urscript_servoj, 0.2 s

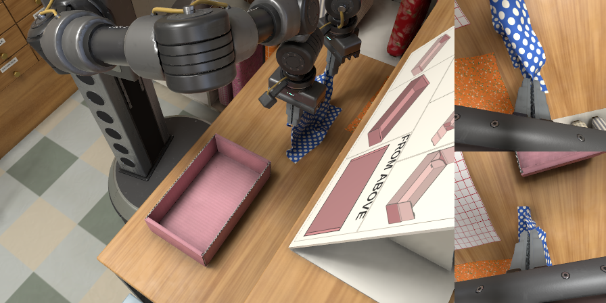R joints 114 16 -116 105 -66 18 100, 505 -129 133, 0 0 -100, -97 22 0, 2. L joints 112 3 -116 87 -66 23 41, 545 51 131, 1 0 -100, -73 68 0, 2. Torso joints 628. Base. Camera 647 -710 887, -27 49 -83, 92 38 -8
servoj([1.9966, 0.2788, -2.0177, 1.8342, -1.1549, 0.3136, 1.7531]) # right
rq_move(250) # right
servoj([1.9577, 0.0502, -2.0236, 1.5225, -1.1591, 0.4000, 0.7216]) # left
rq_move(249) # left
set_torso([0.628])
set_base([0.000, 0.000, 0.0000])

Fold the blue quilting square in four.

servoj([1.9650, 0.2800, -2.0059, 1.9184, -1.1435, 0.2525, 1.8343]) # right
rq_move(255) # right
servoj([1.9400, 0.0815, -2.0194, 1.6330, -1.1349, 0.3392, 0.7972]) # left
rq_move(254) # left
